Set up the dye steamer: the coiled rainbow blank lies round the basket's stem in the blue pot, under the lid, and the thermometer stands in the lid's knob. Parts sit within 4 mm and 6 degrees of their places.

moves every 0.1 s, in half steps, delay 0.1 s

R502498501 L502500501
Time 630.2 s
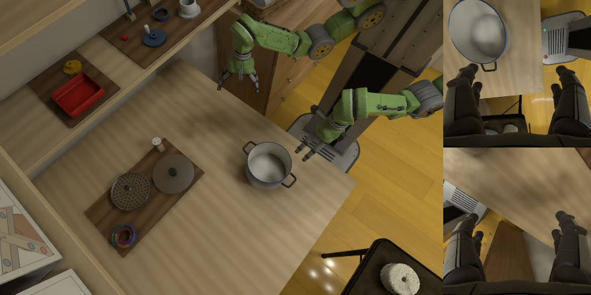C566 R511714414493599493400493506126t518426647i518574647m482574647r482426647e583684437 L578714349490599502579507560126t518574647i518426647m482426647r482574647e653681370

hold
hold
L503498500
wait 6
B500499504
B500496514
B499491527
R502500501 B499486540
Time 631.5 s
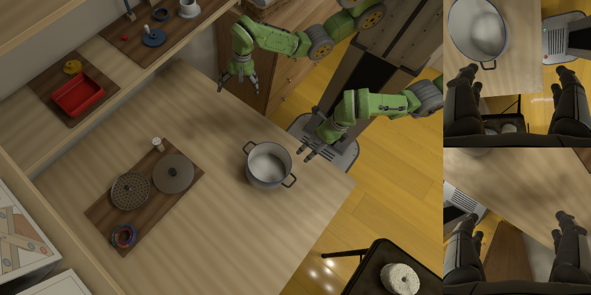C566 R510714411493599493400493504126t518426647i518574647m482574647r482426647e582684436 L579714348489599501578507562126t518574647i518426647m482426647r482574647e653681371

B498482552
B499480561
B499478568
B499476573
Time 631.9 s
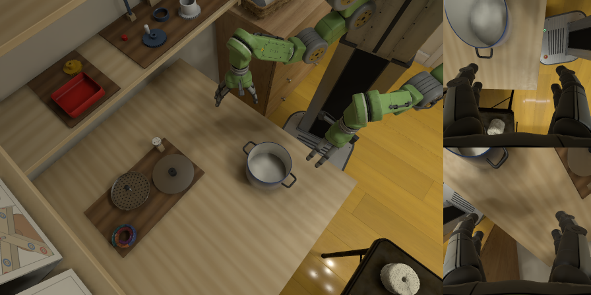C566 R508714396494599492401493487126t518426647i518574647m482574647r482426647e575684433 L586714345489599500567507574126t518574647i518426647m482426647r482574647e655681378

B498475576
B499475575
B499477571
B499479564
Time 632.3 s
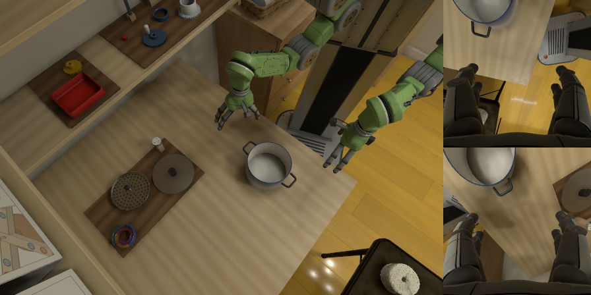C566 R509714374496599491406493466126t518426647i518574647m482574647r482426647e567684425 L597714342490599497548507587126t518574647i518426647m482426647r482574647e656681390

B499481557
B499485547
B499489535
B499493521
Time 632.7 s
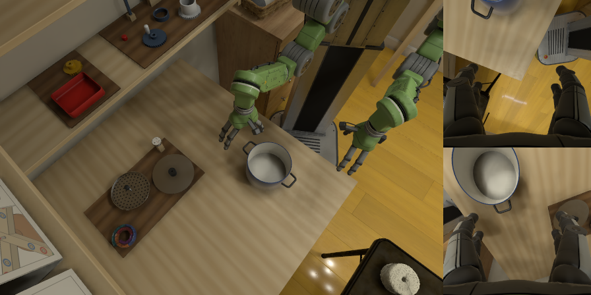C566 R513714358498600490413493451126t518426647i518574647m482574647r482426647e561684417 L604714341490599496534507594126t518574647i518426647m482426647r482574647e656681399

hold
hold
hold
hold
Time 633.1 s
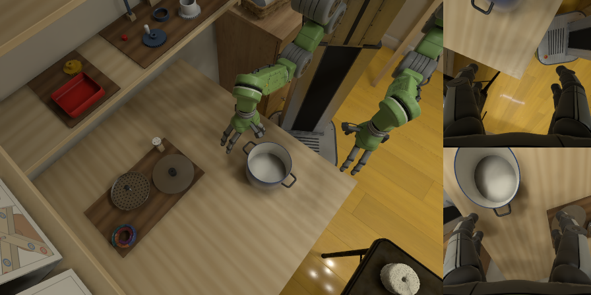C566 R514714356498600490414493449126t518426647i518574647m482574647r482426647e560684416 L606714341490599495531507595126t518574647i518426647m482426647r482574647e655681401

hold
hold
R484498505502498507500t500503500i500497500m500497500r500503500 L497478498494500505500
R465496511508496513500t500509500i500491500m500491500r500509500 L493456492487500511500
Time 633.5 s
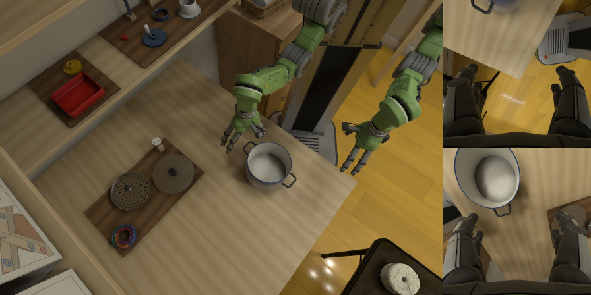C566 R514714356497600490414493449126t518426647i518574647m482574647r482426647e560684416 L606714341490599495531508595126t518574647i518426647m482426647r482574647e655681400

R440492518512494524500t500512500i500488500m500488500r500512500e495494494 L491432488482500514500e498504499
R417490521518494533500t500510500i500489500m500489500r500511500 L491416486477500518500
R398484524524492542500t500508500i500489500m500489500r500511500 L489404487473500520500
R385478528527490547500t500506500i500489500m500489500r500511500 L493398490472500522500
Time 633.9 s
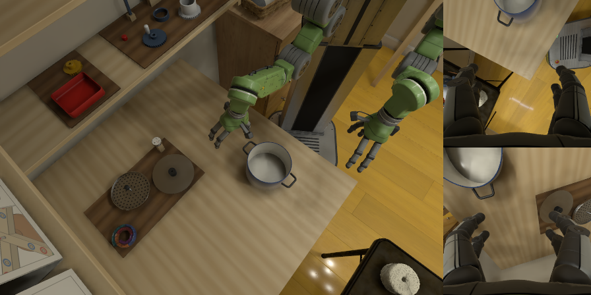C566 R501713359482598499418485445108t518438647i518562647m482562647r482438647e558683413 L603701338480597483530523593126t518574647i518426647m482426647r482574647e655681400

R384470529530488547500t500505500i500489500m500489500r500511500 L497396498471500523500
R385462528530486547500t500506500i500489500m500489500r500511500 L502396504471500523500
R389450526532486548500t500507499i500489496m500489496r500511496 L506398509472500522500
R393438524535486548500t500508499i500489492m500489492r500511492 L511402513473500520500
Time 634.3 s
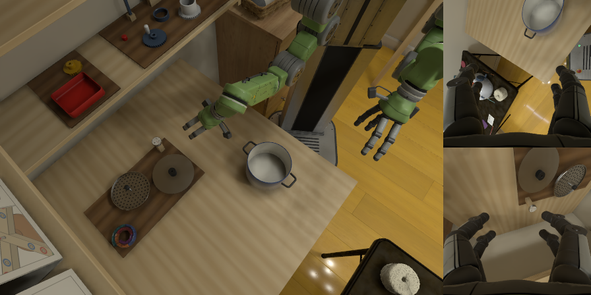C566 R472706366447583518433472431086t518446647i518548647m482548647r482452647e553685408 L602675336463584460523550584126t518574647i518426647m482426647r482574647e656681401

R400428518537486544500t500508500i500488487m500488487r500512487 L512418514477500518500
R406422513540486544500t500509497i500488487m500488487r500512487 L511438513482500514500
R411414507541486545500t500509493i500489491m500489491r500511491 L507458508488500509500
R416406500542486544500t500509490i500491496m500491496r500509496e477494481 L505476506494500505500
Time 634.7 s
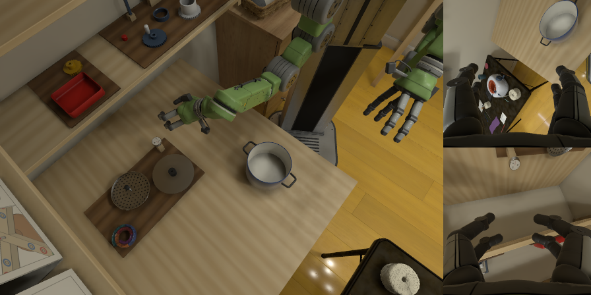C566 R450690370423555531449475418059t518457645i518532633m482532633r482468633e547686403 L604659338454572448516565575126t518574647i518426647m482426647r482574647e656681401

R423400493544484542500t500511487i500498499m500498499r500502499 L504488505
R431396486546484542500t500511490i500497499m500497499r500503499
R439394478550484539500t500509494
R445392470552484538500t500506498
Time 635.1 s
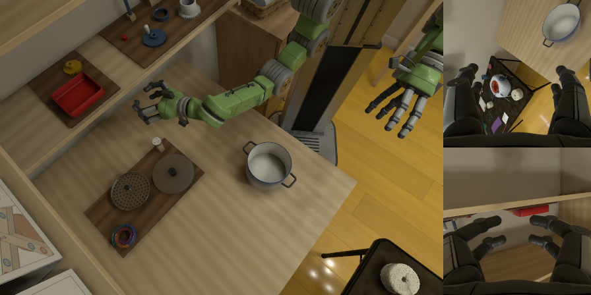C566 R433668368408519535463492407040t518470631i518526631m482526631r482474631e542684398 L604656339452570447515566574126t518574647i518426647m482426647r482574647e656681401

R451392459554484537500t500496504i500496499m500496499r500504499
R458394449556484536500t500502501i500487495m500487495r500513495
R465398440558484535500t500502499i500499500m500499500r500501500
R471402432560484534500
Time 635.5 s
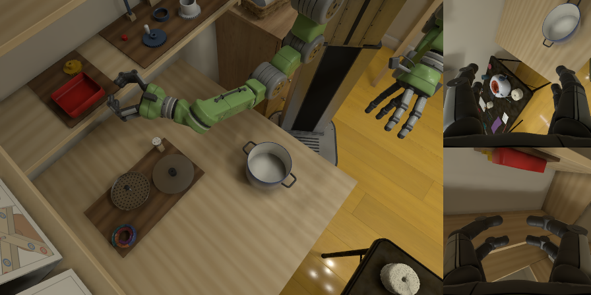C566 R422645358405483525472523407031t518472633i518519628m482519628r482481628e535682393 L604657339453570447515566574126t518574647i518426647m482426647r482574647e656681401

R475410422562484533500
R479420417564484532500i500504501m500504501r500496501
R482434413564484527500e468476486
R486444408565486526500e468472486
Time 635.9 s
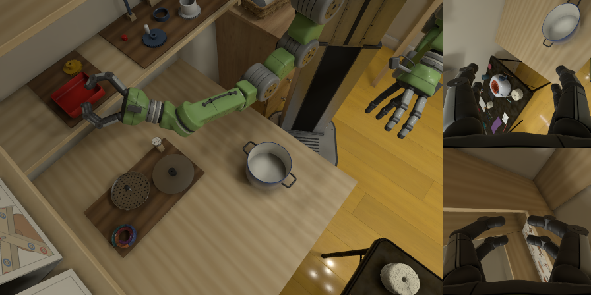C566 R416626340410456501472557423033t518475630i518524630m482524630r482476630e528678389 L604657339453570447515566574126t518574647i518426647m482426647r482574647e656681401

R489456407565486523500e466474485
R489470407566486521500e467476488
R489482410566488521500e467474488
R488494415567488520500e468472489
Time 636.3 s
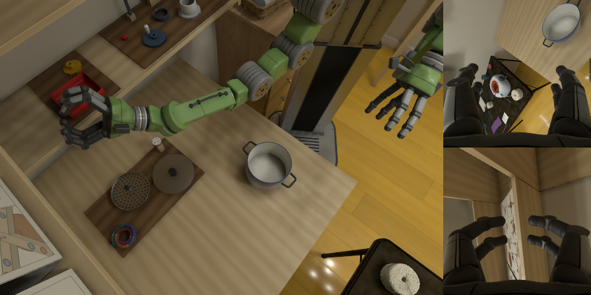C566 R412618319420449470465582454033t518475630i518525630m482525630r482475630e521672386 L604657339452570447515566574126t518574647i518426647m482426647r482574647e656681401

R486508421570488516500e467474491
R486518428571490515500
R485532437569490511500e467476491
R483538445569490511500
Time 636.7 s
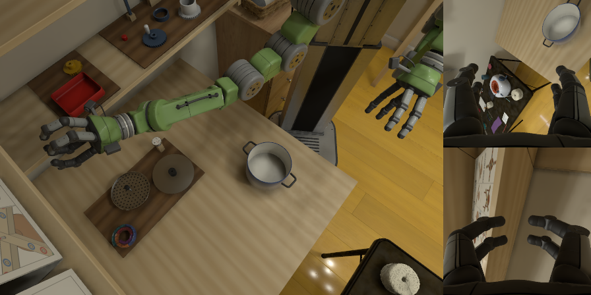C566 R409621301428463442457590496033t518475630i518525630m482525630r482475630e514667383 L604657339453570447515566574126t518574647i518426647m482426647r482574647e656681401

R484544458570490509500
R482552470570492506500
R481558486571492505500
R478562499572494503500
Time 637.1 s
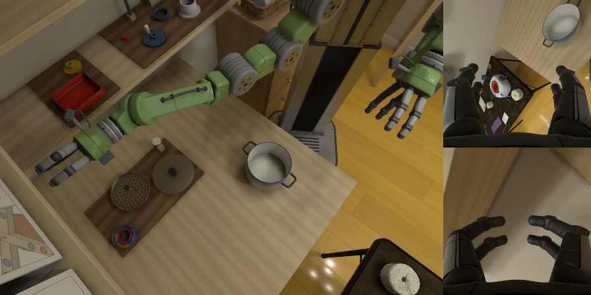C566 R404633292433493426451578538034t518475630i518525630m482525630r482475630e508659381 L604657339452570447515566574126t518574647i518426647m482426647r482574647e656681401

R479562515570494502500
R480562527570496499500
R481558546571496498500
R482552561570496496500
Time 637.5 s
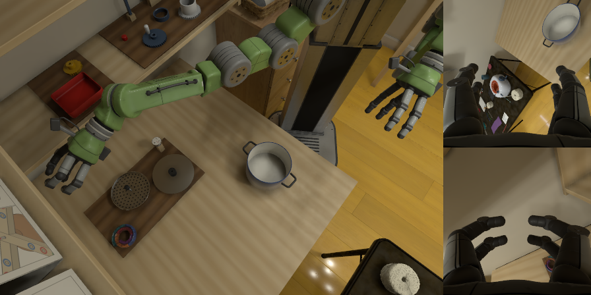C566 R399649296436532430448549570034t518475630i518525630m482525630r482475630e503647381 L604657339453570447515566574126t518574647i518426647m482426647r482574647e656681401

R484548575568498495500e477454498
R485544581566500494500e478458493
R489532569554500495500e480466493
R496520549538500496500e486478492
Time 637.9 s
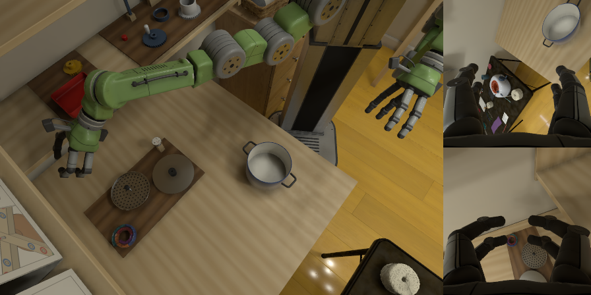C566 R395660312438563453447512584034t518475630i518525630m482525630r482475630e499638381 L604657339453570447515566574126t518574647i518426647m482426647r482574647e656681401

R500510530522500497500e490486493
R502502514511500498500e494488495
R504500508
hold
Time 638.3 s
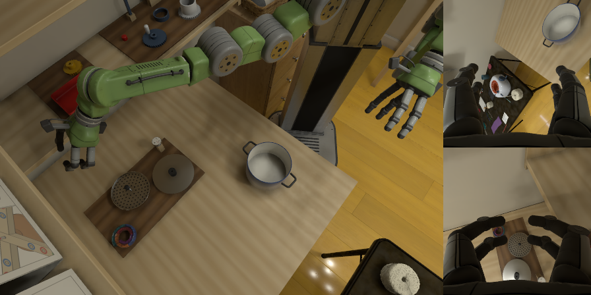C566 R394663317440571463447500585034t518475630i518525630m482525630r482475630e497635380 L604657339453570447515566574126t518574647i518426647m482426647r482574647e656681401

hold
hold
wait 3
R506494505 L505498504
hold
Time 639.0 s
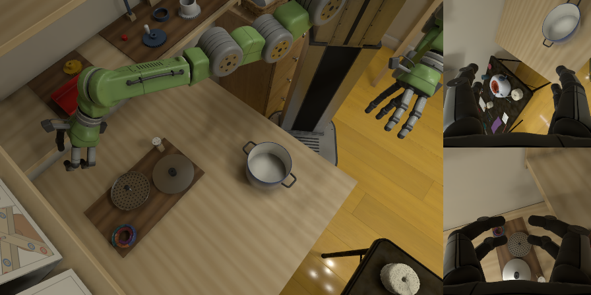C566 R394663317440571463447500585034t518475630i518525630m482525630r482475630e497635380 L604657339453570447515566574126t518574647i518426647m482426647r482574647e656681401

hold
hold
hold
R503502502 L503502502
R503508502e498508496 L503510502e497512498
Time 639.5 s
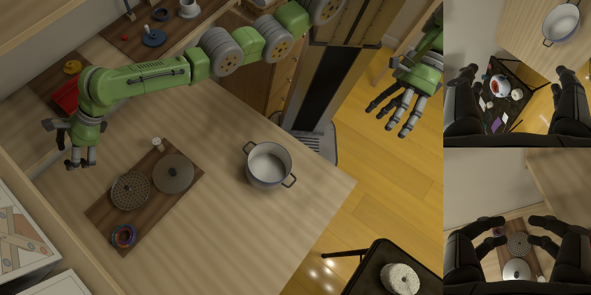C566 R395663318440571463447500585034t518475630i518525630m482525630r482475630e497635381 L604656339453570447515566574126t518574647i518426647m482426647r482574647e656681401

R503516502e498518496 L503518502e497522498
R503526502e498526496 L502528501e498530499
R503534502e500534497 L502536501e498536499
R503542502e500542497 L503544502e500544500
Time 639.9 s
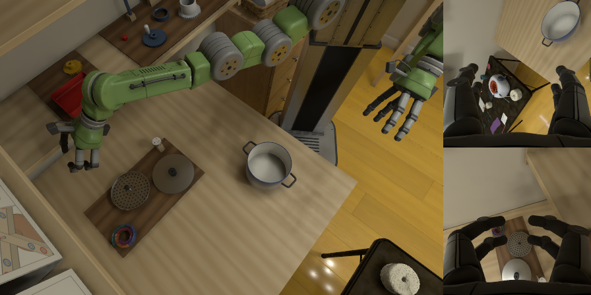C566 R395668318440571463447500585034t518475630i518525630m482525630r482475630e497639380 L604662339453570447515566574126t518574647i518426647m482426647r482574647e656685401

R503548502e500548497 L503550502e500552500
R503550502e500550497 L503554502e500554500
R503548502e500548497 L502550501e500552500
R503542502e500542497 L502544501e498546499
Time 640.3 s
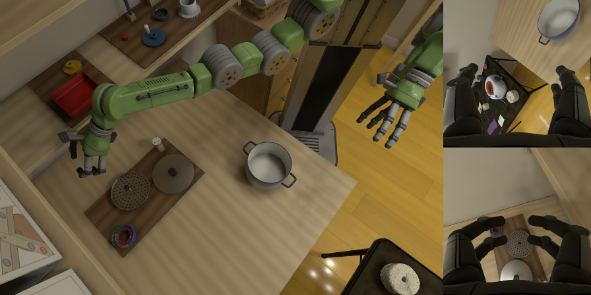C566 R395679318440571463447500585034t518475630i518525630m482525630r482475630e497649381 L604673339452570447515566574126t518574647i518426647m482426647r482574647e656695401

R503538502e500540497 L503542502e498542499
R503538502e500540497 L503540502e500542500
R503536502e500538497 L503538502e498540499
R503538502e500540497 L503540502e498542499
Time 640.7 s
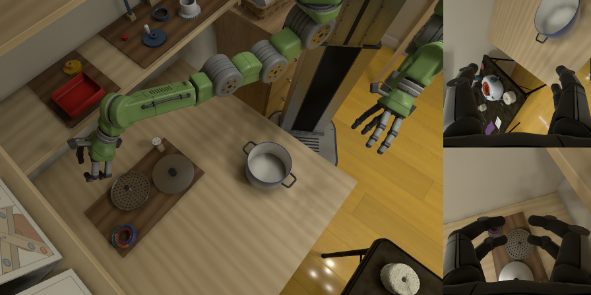C566 R395689318440571463447500585034t518475630i518525630m482525630r482475630e497659381 L604682339452570447515566574126t518574647i518426647m482426647r482574647e656705401

R503538502e500540497 L503540502e498542499
R503540502e500540497 L502542501e498542499
R503538502e500540497 L502540501e498540499
R503536502e498540496 L503538502e498540499
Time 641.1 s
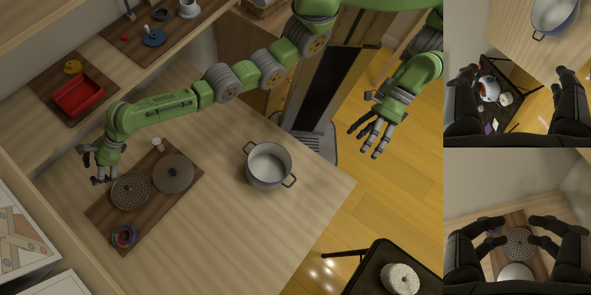C566 R395698318440571463447500585034t518475630i518525630m482525630r482475630e497668381 L604691339453570447515566574126t518574647i518426647m482426647r482574647e656714401

R503536502e500540497 L503538502e498540499
R503536502e500538497 L502538501e498540499
R503536502e500536497 L502536501e498538499
R503532502e500534497 L503536502e500538500
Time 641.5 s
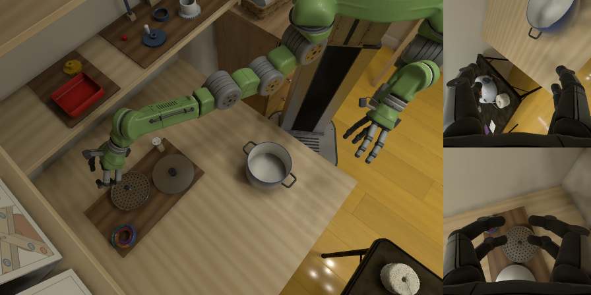C566 R395706318440571463447500585034t518475630i518525630m482525630r482475630e497677381 L604700339453570447515566574126t518574647i518426647m482426647r482574647e656723401

R503536502e500536497 L503538502e500540500
R503536502e498538496 L502538501e500540500
R503538502e497538498 L502538501e498540499
R502534501e497536498 L503536502e498538499
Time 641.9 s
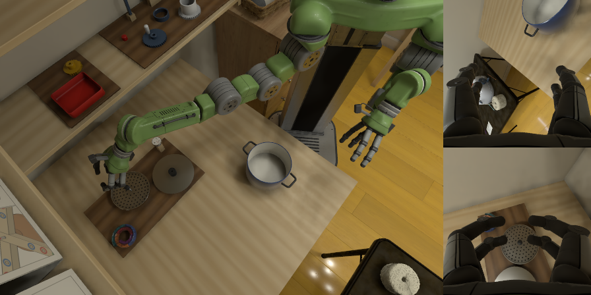C566 R395714318440571463447500585034t518475630i518525630m482525630r482475630e497685381 L604707339452570447515566574126t518574647i518426647m482426647r482574647e656731401

R502534501e500536497 L503536502e500538500
R503534502e500536497 L502536501e500538500
R503534502e500536497 L502536501e498536499
R503532502e498534499 L502534501e498536499
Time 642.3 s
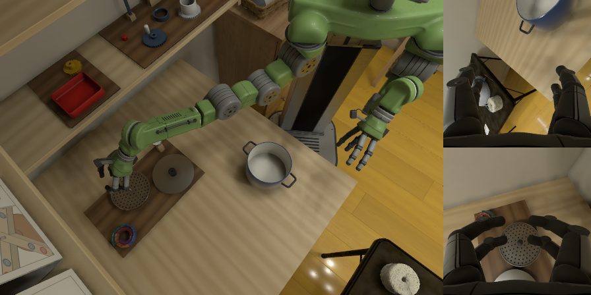C566 R395723318440571463447500585034t518475630i518525630m482525630r482475630e497693380 L604716339452570447515566574126t518574647i518426647m482426647r482574647e656739401

R503530502e498532499 L503532502e498534499
R503526502e498530499 L503528502e498532499
R503518502e497526498 L502520501e498524496
R502508501e497514498 L502510501e498514496
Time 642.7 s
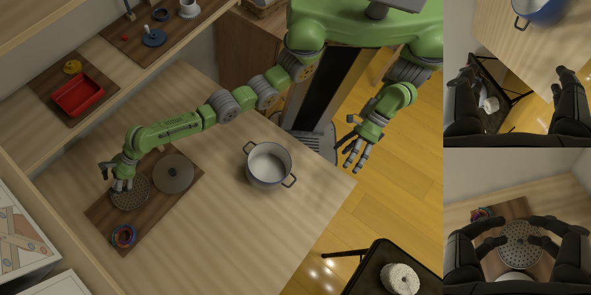C566 R395729318440571463447500585034t518475630i518525630m482525630r482475630e497701381 L604723339453570447515566574126t518574647i518426647m482426647r482574647e656747401

Le500506500
Re498500499 Le500502500
hold
hold
hold
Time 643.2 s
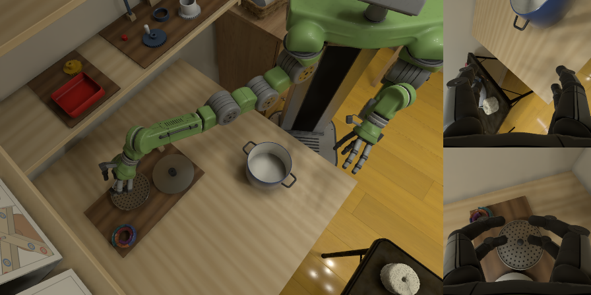C566 R395730318440571463447500585034t518475630i518525630m482525630r482475630e497703380 L604724339452570447515566574126t518574647i518426647m482426647r482574647e656748401

R502518504502502501500
R501538508
R501560508
R498570509
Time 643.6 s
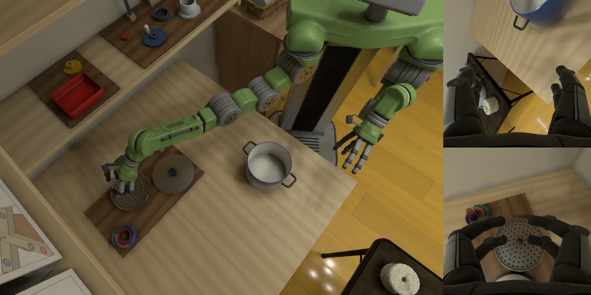C566 R395736318439571464448500586034t518475630i518525630m482525630r482475630e497705381 L604724339453570447515566574126t518574647i518426647m482426647r482574647e656748401

R500568507500502500500
R501558506t500504500i500498500m500498500r500502500
R502550504t500510500i500492500m500492500r500508500
R502544504t500513500i500488500m500488500r500512500
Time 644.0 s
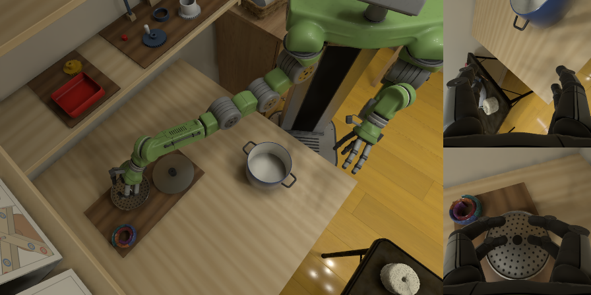C566 R394749319439571464449500586033t518476630i518524630m482524630r482476630e498713381 L604724339453570447515566574126t518574647i518426647m482426647r482574647e656748401

R503530502i500489500m500489500r500511500
R502516501t500498499i500499499m500499499r500501499
R503508502
R503500502t500498499i500500499m500500499r500500499
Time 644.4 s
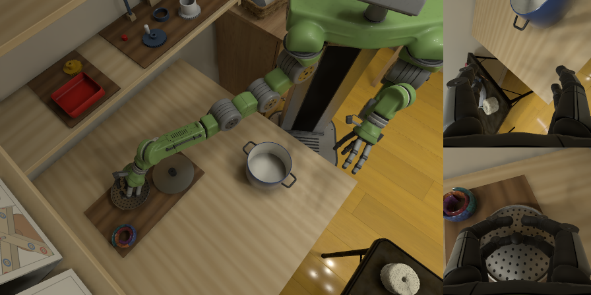C566 R394757320439571464449500586013t518485630i518515630m482515630r482485630e499717382 L604724339453570447515566574126t518574647i518426647m482426647r482574647e656748401

Rt500501500
Rt500503501i500496501m500496501r500504501
Rt500504501i500497501m500497501r500503501
Rt500501500i500499500m500499500r500501500
